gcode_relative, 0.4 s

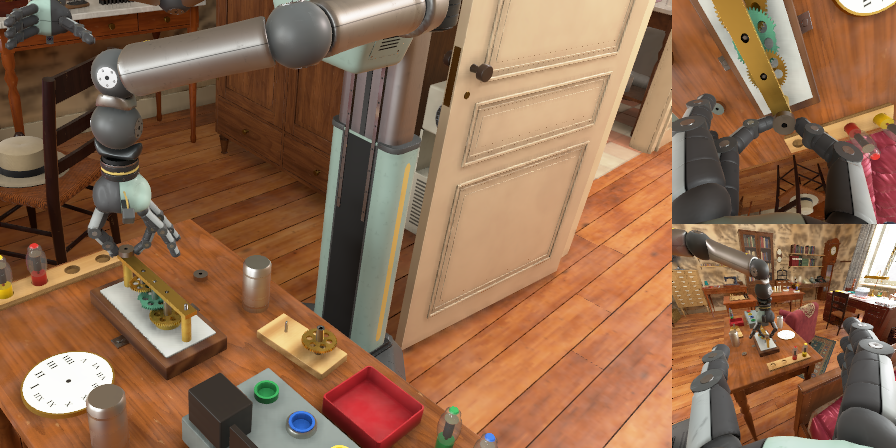R 536 -347 357, 41 91 -7, 91 -40 8, 126, tips 0 -75 145, 23 74 147, 0 74 147, -23 74 147. L 629 84 116, 0 -1 -100, 89 -45 0, 21, tips 0 21 145, 23 -82 143, 0 -18 146, -23 -87 141. Base. Camera 1090 978 791, -64 -57 -52, -71 70 10

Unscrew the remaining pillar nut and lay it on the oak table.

T1 G91 G1 X0.1 Y-0.3 Z-0.2
T2 G91 G1 X0.1 Y-0.3 Z0.0 A0.3 B0.3 C47.0 S6.0
T2 M100 (index) 0.0 1.1 0.1
T2 M100 (middle) 0.0 0.9 0.2
T2 M100 (ring) 0.0 -1.9 -0.8
